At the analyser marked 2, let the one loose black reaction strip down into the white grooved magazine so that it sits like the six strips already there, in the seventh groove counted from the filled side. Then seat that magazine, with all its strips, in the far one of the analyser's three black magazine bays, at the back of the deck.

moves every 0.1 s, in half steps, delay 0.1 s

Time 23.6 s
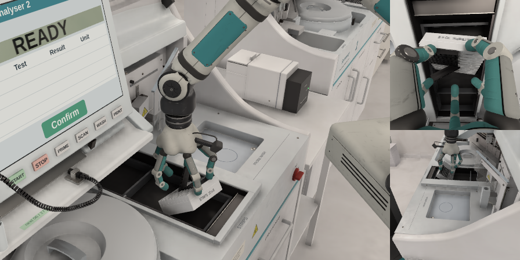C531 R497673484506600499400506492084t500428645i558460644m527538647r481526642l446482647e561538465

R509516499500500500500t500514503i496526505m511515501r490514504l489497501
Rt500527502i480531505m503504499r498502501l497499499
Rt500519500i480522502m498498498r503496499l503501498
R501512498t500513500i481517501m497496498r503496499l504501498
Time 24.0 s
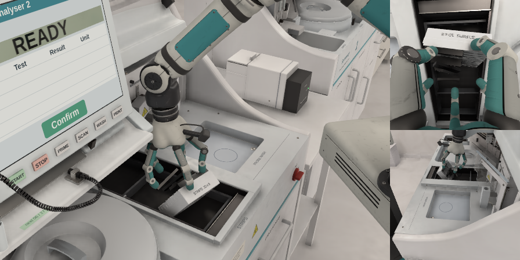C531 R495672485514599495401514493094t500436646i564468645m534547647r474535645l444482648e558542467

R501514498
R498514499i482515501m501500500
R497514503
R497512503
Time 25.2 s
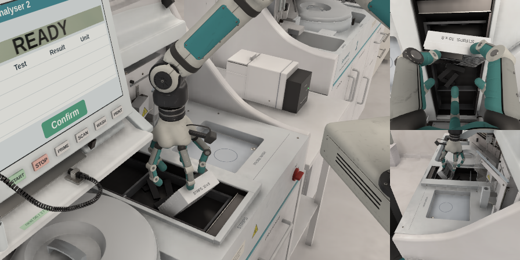C531 R497671484509600497401509492084t500444646i560474646m533544646r477532645l447483646e561537466

R509510499505506510500t500496500i495505501m504506500r490514502l494498500
R511512498507508511500t500491500i501506501m506509500r486520502l491497500
R513512498507510511500t500489501i503506501r488517501
R515512499505508510500t500489501i502508501
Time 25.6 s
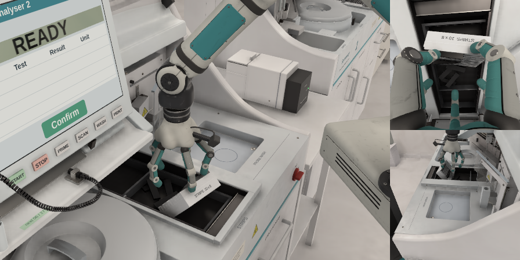C531 R498671484505600499400505496104t500440646i563473646m537550647r466547647l440481647e563535465

R513508498504508512500t500493500i499506500
R513508498504508512500t500496500i496508500
R514508497505508510500t500498500i495509500
R513506498503508510500i493510501
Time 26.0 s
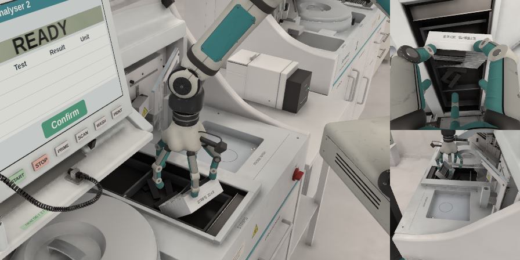C531 R501672483499600501400499502117t500431646i568474646m539553646r462553647l438480646e565532464

R511504498503506510500t500500501i492511501
Ri491511501
R504504499503504503500t500500501i490511501
R499504502t500502500i493505501m498497500r502497500l504501500
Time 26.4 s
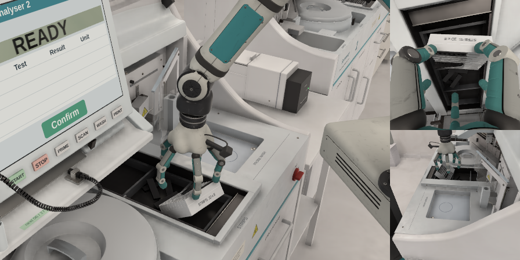C531 R503672483495600503400495505116t500433647i567477646m539553646r462553647l438480646e567530464

Rt500507500i490504501m494492500r505493500l509503500
Rt500502499i497503500m500501500r499500499l499500500
Rm502503500r498503499
Ri497505501r497504500
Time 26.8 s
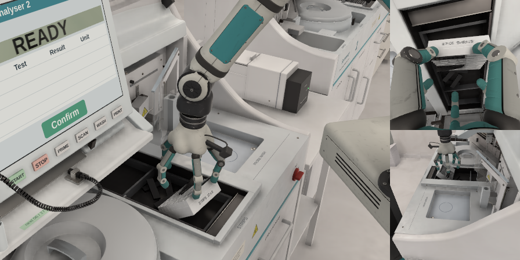C531 R503673483495600503400495505109t500436647i564476646m536550647r463550646l441481647e567530464

R503504499501500503500i496506501
R504508495501496503500i496507501
R506512494502494501500i496508501
R507514492502494501500i495508501
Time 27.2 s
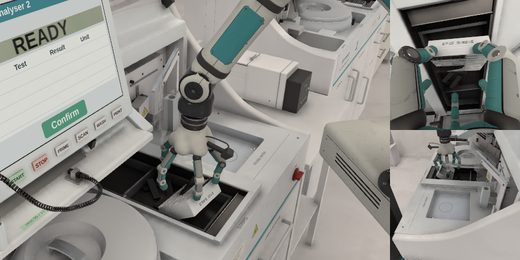C531 R503674482494600503400494503115t500435646i564477646m538553646r461553647l438480646e567530464

R507512492502494501500i495508501
R507512492502492501500
R505514493502494501500i495507500
R505514493502496501500
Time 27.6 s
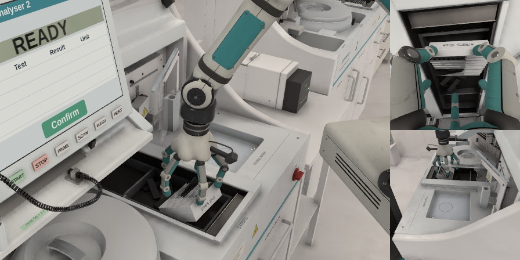C531 R505676480495600503400495497115t500435646i563480647m538553646r461553647l438480646e566531463

R504514495502496501500
R504514495502496501500
R504514495501496503500
R504514495
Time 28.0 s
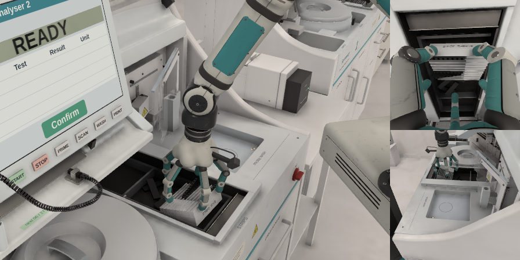C531 R506679479495600503400495493115t500435646i562480646m538553646r461553647l438480646e565532463

R503512497500498500500
hold
Ri497505500
Ri497505501
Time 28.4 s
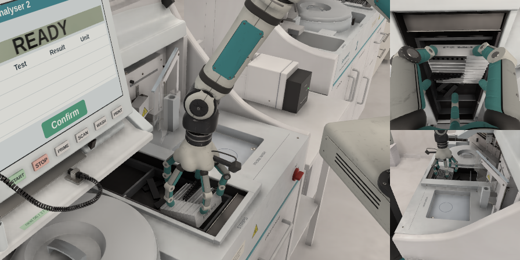C531 R506681478495600503401495491115t500434646i562480646m538553646r461553647l438480646e564533463

hold
R502502501503502503500
R506506502506500508500
R508508503507500511500i496505500
R508508503507500511500
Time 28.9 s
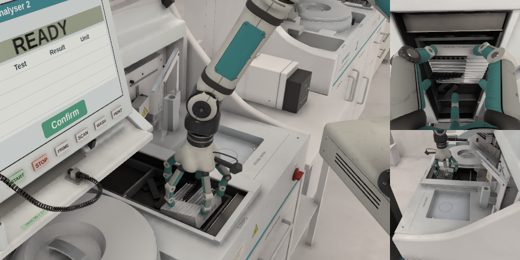C531 R507682479493600504401493491115t500434646i564481647m538553646r461553647l438480646e564533463

R506508502506500508500i495503500
R506508502506500508500i494503500
R506510502506498508500i494502500
R506510502506498508500i493502500
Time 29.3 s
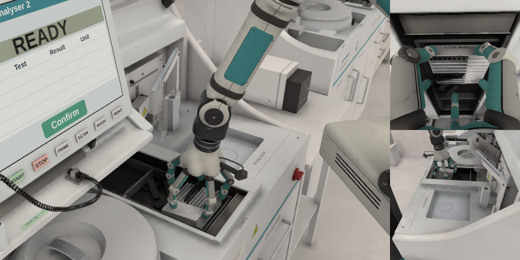C531 R508684479486599508401487490115t500434646i565481647m538553646r461553647l438480646e564532462

R504506499504500508500
R503502499t500500501i493502500
Ri493502500
hold
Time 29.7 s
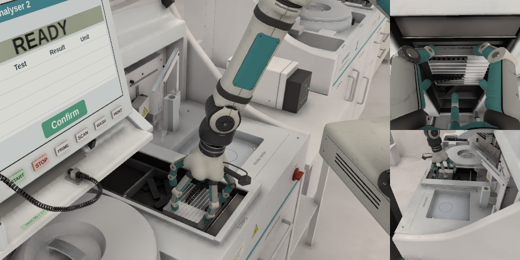C531 R509685479482598511402483489116t500434646i563481647m538553646r461553647l438480646e564532462

Rt500501500i494502500
Ri494502500
hold
R503502499
R503504497t500500499
R501502496i495501500
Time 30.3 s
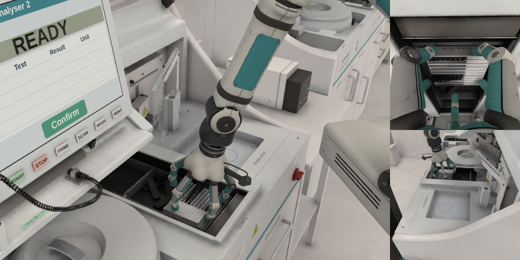C531 R509685479482598511402483489115t500434647i562480646m538553646r461553647l438480646e564532462

R499500496
R498500495i497501501
Ri498502501
Ri500502501
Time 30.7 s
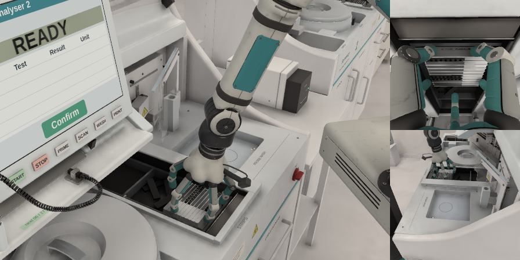C531 R509686478482598511402483489116t500434646i559479647m538553646r461553647l438480646e564533461

R501498498
Ri501503500
Ri501503500
R502498501i502503500
hold
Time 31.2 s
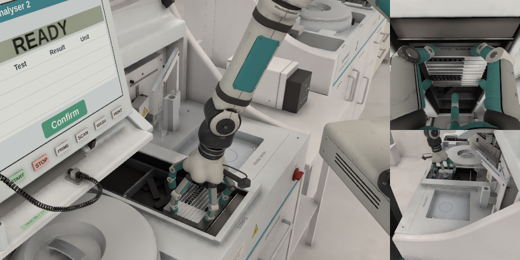C531 R509686478482598511402483489116t500434646i561480647m538553646r461553647l438480646e564533461

Ri502502500
R503490499
R505480498500500500500t500500501
R502470501498500495500
R494464504493500489500t500502500i499500499m499498500r501499500l502501500
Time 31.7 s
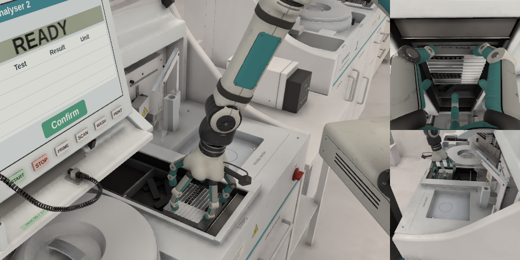C531 R509683478482598511402484489116t500434647i563481647m538553646r461553647l438480646e565531461

R481474510491502488500t500506500i495500500m497495500r503496500l505502500
R471486517493504489500t500509500i492501500m495493500r505493500l509503500
R465494520494506492500t500510500i490502500m494491500r506491500l511503500
R465498521496506492500t500508500i489503500m493491500r507491500l511503500
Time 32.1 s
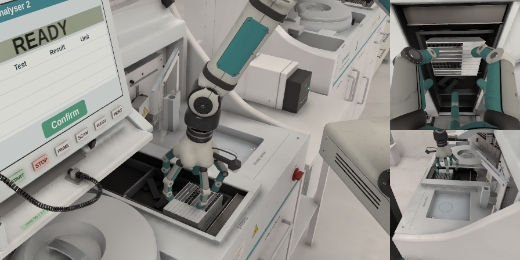C531 R504678480491599506401491492103t500441647i558482647m535548646r465549647l444482646e566531462

R465500521496506492500t500506500i489503500m493490500r507490500l511503500
R465500521496506494500t500507500i489503500m493490500r507490500l511504500
R465500521496506494500t500509500i489504500m493490500r507490500l511504500
R465502520496506494500t500511500i489504500m493491500r507490500l511504500
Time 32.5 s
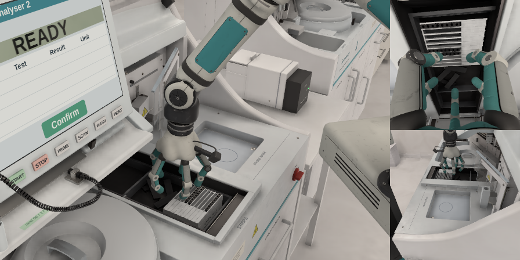C531 R495679485497600502400497497079t500450647i545485647m527537647r473537647l456486647e561537465

R471504517497506497500t500511500i489504500m494492500r507491500l510503500
R476504515499506497500t500511500i495501500m497496500r503496500l505501500
R481506512500506500500t500505500i495501500m498497500r502497500l504501500
R483506511500506500500t500501500i498500500m499499500l501500500
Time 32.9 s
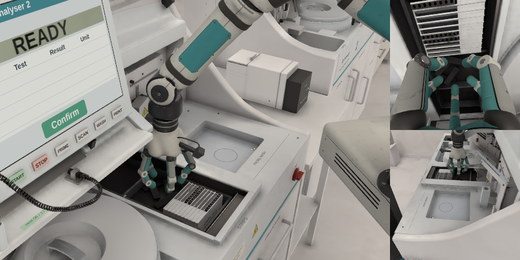C531 R489680489500600500400500502055t500464647i535489647m521529647r479529647l466489647e557543468

R483508511500506500500t500503499i493503498m496494498r505494498l507502498
R481508510499506502500t500502500i499501500m499499500r501499500l501500500
R482508508499506502500t500503499i497501499m498498499r502498499l502501499
R484506509502506501500t500501500i502499501m501502501r498502501l498500501
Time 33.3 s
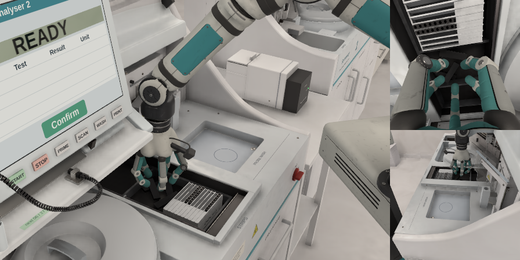C531 R484682492500600500400500506049t500466646i531490646m519525646r482525646l470490646e555548469

R492504504
hold
hold
hold
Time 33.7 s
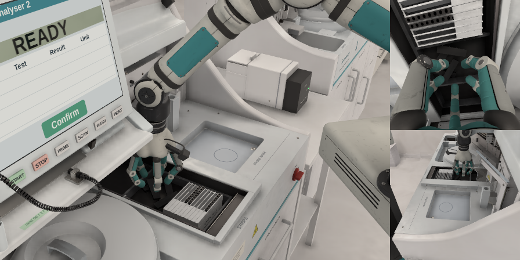C531 R482683493500600501400500508050t500467646i532490647m519527647r480527647l469490646e553550470

R502502501500504500500t500501500i498501500m499499500r501498500l501500500
R502506501500508500500t500504500i495502500m497496500r504495500l505501500
R503506499499508502500t500508500i491503500m495493500r506493500l508502500
R503506499499508502500t500510500i489503500m494491500r507491500l510503500
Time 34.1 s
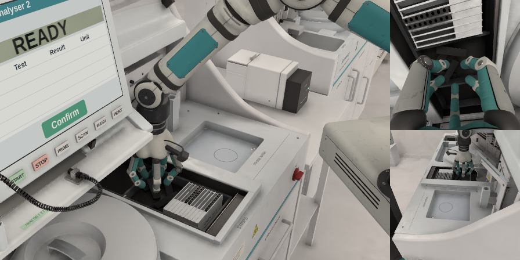C531 R482685493500600500401500512045t500469646i529491647m518525647r482524647l471490647e553551470

R504506499500506500500t500511501i489504500m493490500r507491500l511504500
R503506499500506500500t500511501i489503500m493491500l511504500
R502506501500508500500t500505500i494502500m497495500r504495500l505502500
R502506501500508500500t500505499i495501499m497496499r503496499l505502499
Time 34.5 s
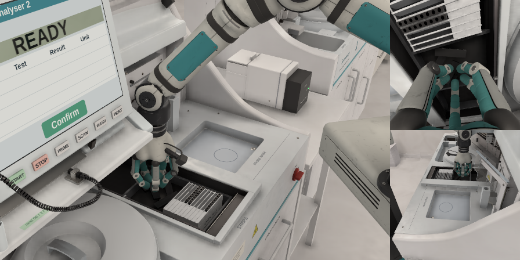C531 R482686493500600500402500517020t500482647i517494647m510515647r489515647l483494647e553552470

R503506499500508500500t500504498i494502497m497495497r504495497l505502497
R503506499500508500500t500502500i498501500m499498500r501498500l502501500
R503506499500508500500t500502499i496501498m498497498r502497498l503501498
R504506499499506502500t500504498i493502497m496495497r504494497l506502497
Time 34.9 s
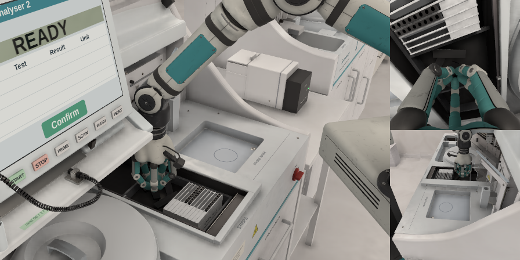C531 R482688493500600500403500524012t500486646i513496646m508511646r492511646l487496646e552554471

R504508499499506502500t500500501i501500501m500501501r499501501l500500501
R503508499500506500500t500499501i503499501l498499502
R503508499r498502501
R503510499m501501500
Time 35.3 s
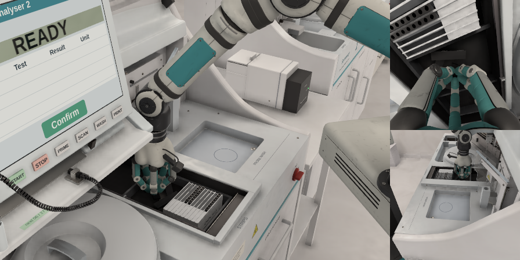C531 R482691493500600500404500528012t500486647i513496646m508511647r492511647l487496646e551555471

R503510499
R503510499
hold
R503502499500498500500
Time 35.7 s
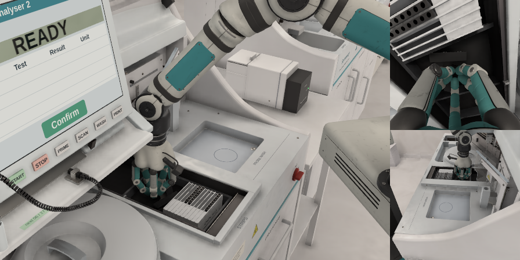C531 R482693494500600500404500528012t500486646i514495646m508512646r492511646l487495646e551557471

R508502501500488500500
R511502504500478500500r499501501
R515502505500472500500r499501502l498500501
R519502507500468500500
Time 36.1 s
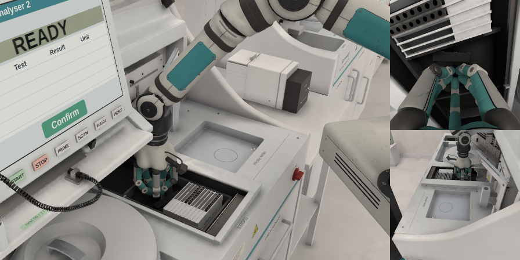C531 R483693494500600500401500517012t500486646i514495646m509512646r493511645l488496646e551557472

R521502507500468500500r498502502l497500501
R519502507500468500500r497502502
R517502506500472500500r496503502l499500500
R513502505500478500500r495503502l501500500
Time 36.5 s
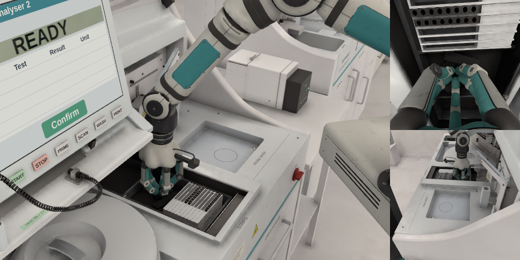C531 R486693496499600500400499493011t500486646i514495646m509512646r494510646l485496647e552555473

R509500503500486500500
R506498500r495503502
R503488497t500498501r495503503
R502478494501502498500
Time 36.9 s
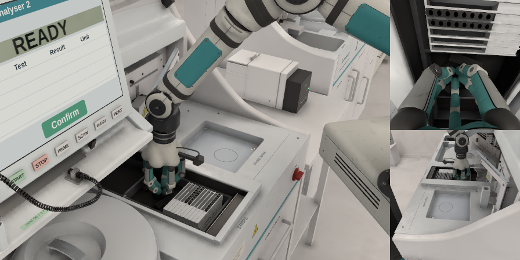C531 R487693496499600500401499485013t500486646i514495646m509512646r491512647l486496647e553554473

R498476489500516500500r500500501
R492480482500530500500r503498498
R487482476500540500500
R485484471500542500500
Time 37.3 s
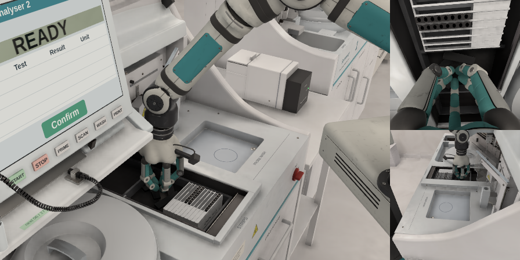C531 R486688494500600500400500500014t500485647i514495646m509512646r490513648l486496647e553552472

R489486477500534500500
R493490483500524500500
R499494491500514500500
hold
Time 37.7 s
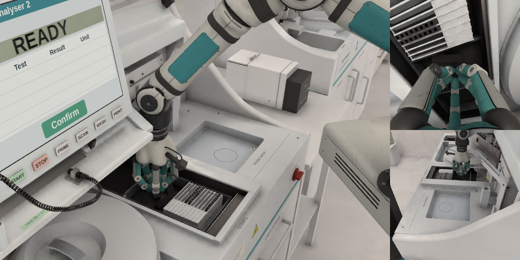C531 R483686489500600500403500524013t500485647i514495646m509512646r491512647l486496647e553551469

hold
R492496512497490501500
R483492524497482501500
R475490534500476500500
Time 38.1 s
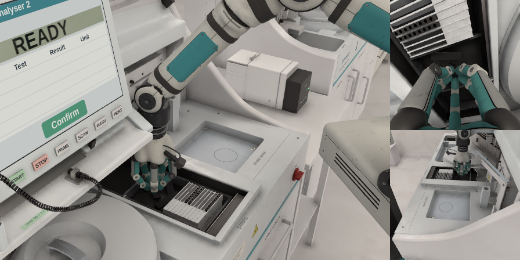C531 R482686491500600499402500520013t500485647i514495646m509512646r491512647l486496647e553552469

R469488538502472501500
R475490534500476500500
R483492524500484500500
R493494513500492500500
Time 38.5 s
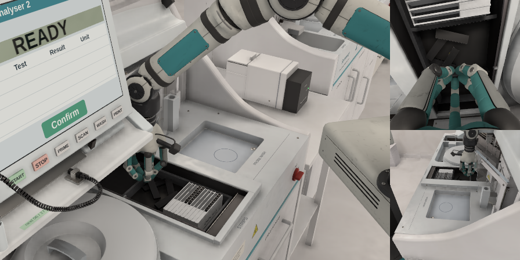C531 R476684499500600499400500502013t500485647i514495646m509512646r491512647l486496647e551557473

R499496502
hold
hold
R512506490502510501500
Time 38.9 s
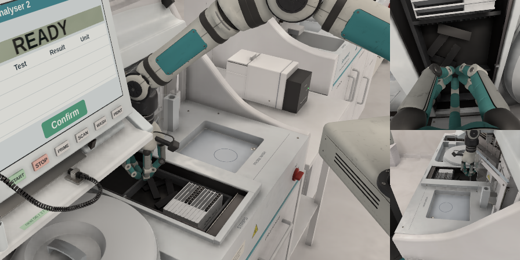C531 R475684500500600499400500500013t500485647i514495646m509512646r491512647l486496647e551558473

R524514481502520501500
R530520475502528501500
R531522473502532501500
R527522478500526500500
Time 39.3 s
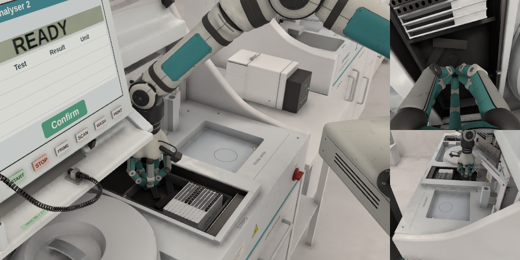C531 R479688496500600500401500517013t500485647i514495646m509512646r491512647l486496647e551556472

R518516485500516500500
R509512493
R505510498500502500500
R503512499
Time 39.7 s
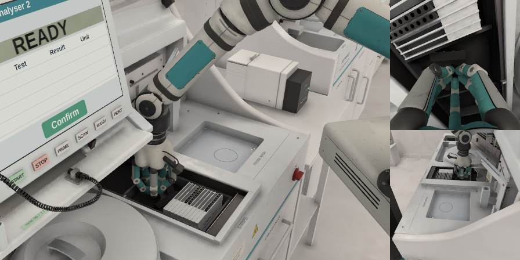C531 R482692493500600501404500527013t500485647i514495646m509512646r491512647l486496647e551556471

R503510499
R503506497
Rr499501501
Rl498499501
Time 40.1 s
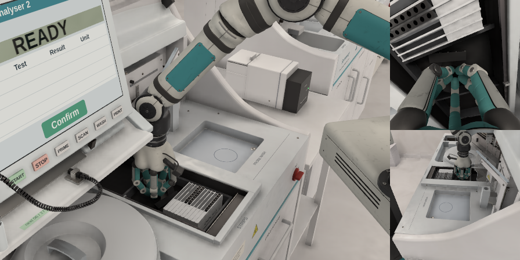C531 R482693493500600501404500527012t500485647i514495646m509512646r492511645l488496646e551557471

Rr499502502
Rl497499501
R504504499499498502500r498503502
R508504501500488500500r498504503l496499502
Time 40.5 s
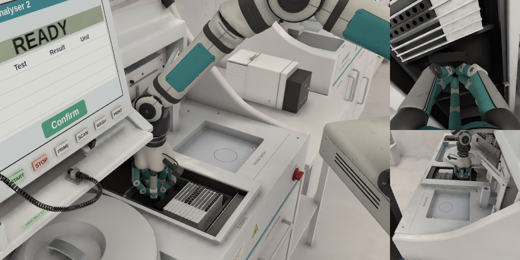C531 R482693493500600501404499527012t500485647i514495646m509512646r492510645l488495645e551557471

R514504503498480499500
R517504506498474499500l496500502
R519506507500470500500r496504503l496500502
R519506507501468498500
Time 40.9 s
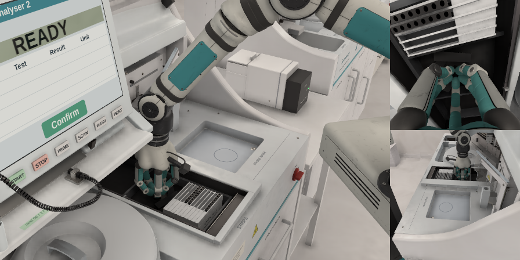C531 R484693494499600501401499511012t500485647i514495646m509512646r495511646l487496646e551556472

R519506507501468498500r494504503l496499503
R518506509498472499500r493504503l498499501
R517504506498478499500l501500499
R511504504501488498500r492504504l503500499
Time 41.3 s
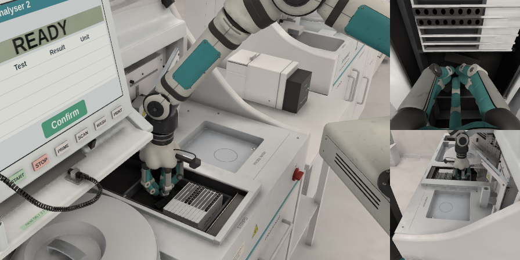C531 R486693496499600500401499489012t500485647i514495646m509512646r494511645l484496648e552555473

Rr492504504l502500499
hold
Rm499500501r492504504
R504502499
